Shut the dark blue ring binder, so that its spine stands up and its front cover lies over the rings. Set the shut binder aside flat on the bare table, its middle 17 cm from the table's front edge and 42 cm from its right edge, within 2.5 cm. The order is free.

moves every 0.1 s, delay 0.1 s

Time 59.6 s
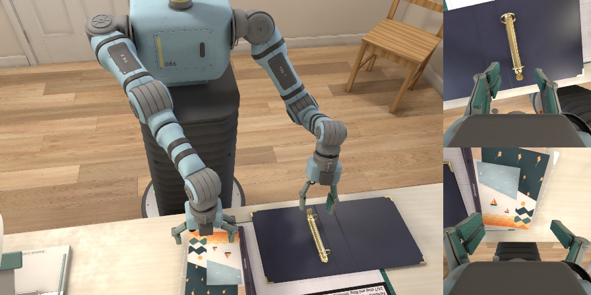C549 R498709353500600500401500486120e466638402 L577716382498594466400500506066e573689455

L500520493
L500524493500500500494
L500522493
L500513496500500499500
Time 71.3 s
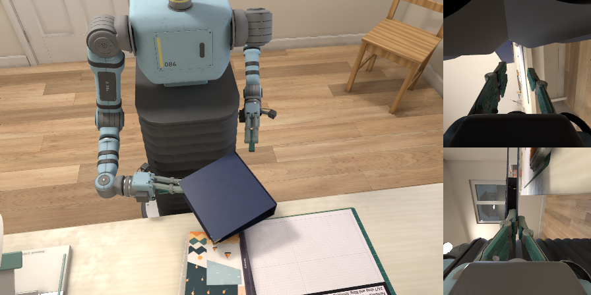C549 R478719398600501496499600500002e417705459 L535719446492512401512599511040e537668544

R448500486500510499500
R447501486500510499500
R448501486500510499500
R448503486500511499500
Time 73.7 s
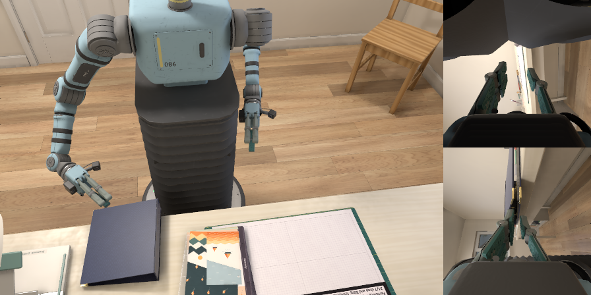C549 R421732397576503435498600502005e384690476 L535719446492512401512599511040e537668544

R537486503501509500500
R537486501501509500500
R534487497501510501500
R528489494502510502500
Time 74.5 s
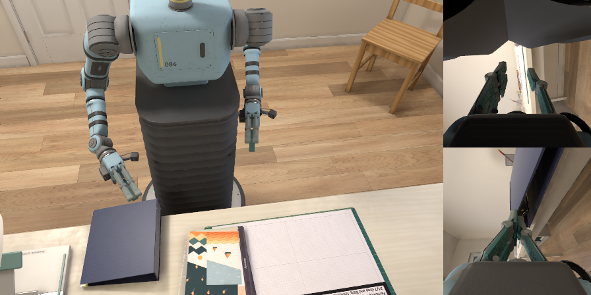C549 R443724396558507419496600506000e398693495 L535719446492512401512599511040e537668544

R502500491
R504499481
R504499472
R502500465
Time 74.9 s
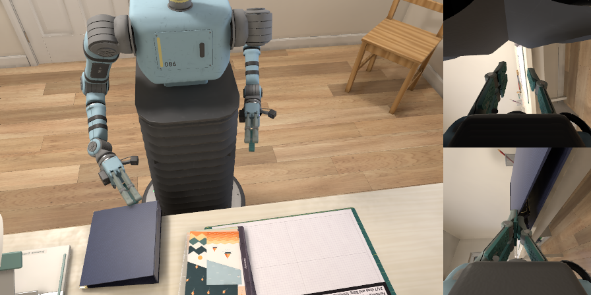C549 R444724390559506419496600505000e399695492 L535719446492512401512599511040e537668544

R501500463
R500500464
R500500470
R500500478
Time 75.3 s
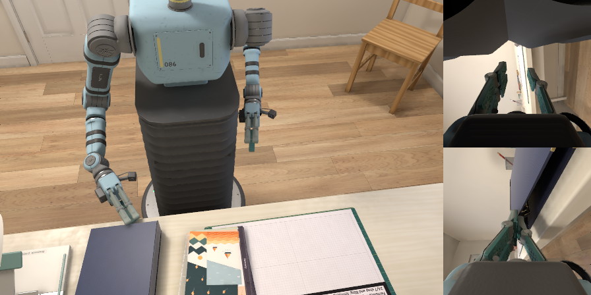C549 R444724374559506420497600505000e402700478 L535719446492512401512599511040e537668544

R500500488
hold
hold
R499495511
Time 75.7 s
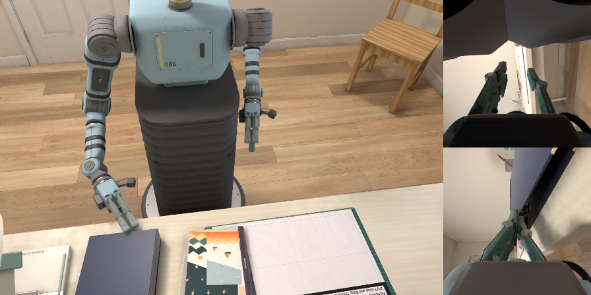C549 R444724370559506419496600505000e403701473 L535719446492512401512599511040e537668544

R497489523500500500531
R496483530
R496479532500500500540
R496475532500500500540
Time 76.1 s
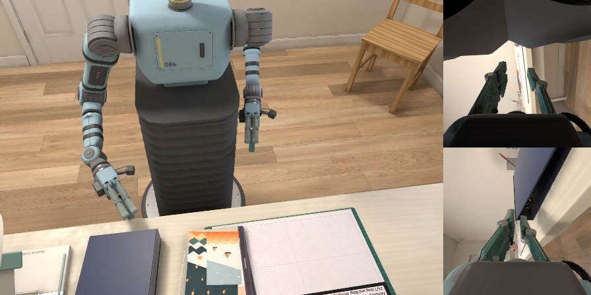C549 R443718380559507419496600506019e399698481 L535719446492512401512599511040e537669544

R497475528499500500540
R499484516499500499522
hold
hold
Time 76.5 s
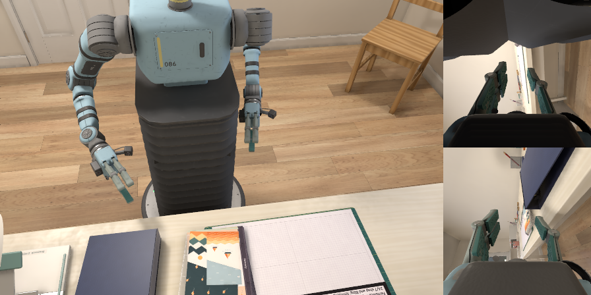C549 R441710390558508419495600507070e389689491 L535719446492512401512599511040e537668544

hold
hold
hold
hold
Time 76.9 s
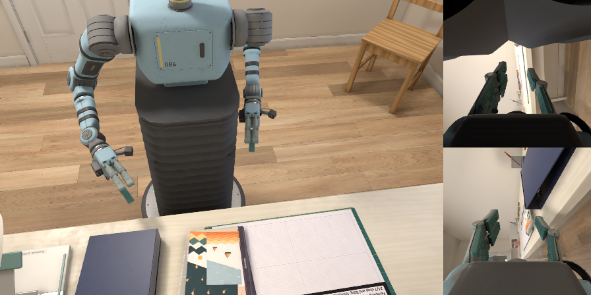C549 R441710390558507419496600506070e390690491 L535719446492512401512599511040e537668544

hold
hold
hold
hold
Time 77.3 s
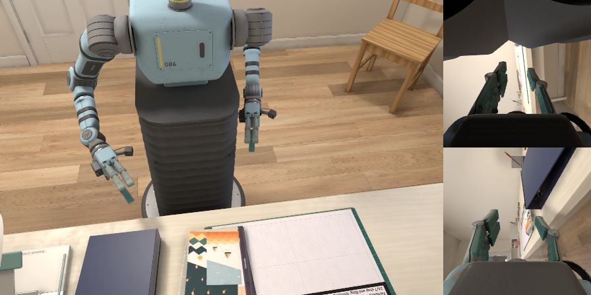C549 R441710390558507419496600506070e390690491 L535719446492512401512599511040e537668544

hold
hold
hold
hold
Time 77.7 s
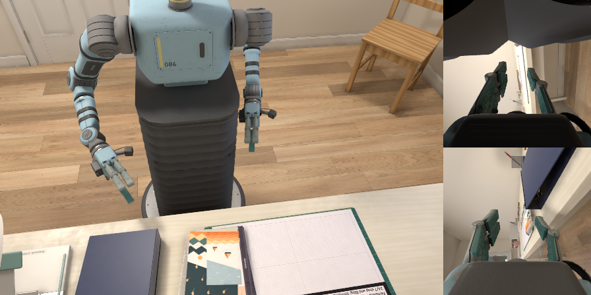C549 R441710390558507419496600506070e390690491 L535719446492512401512599511040e537668544

done
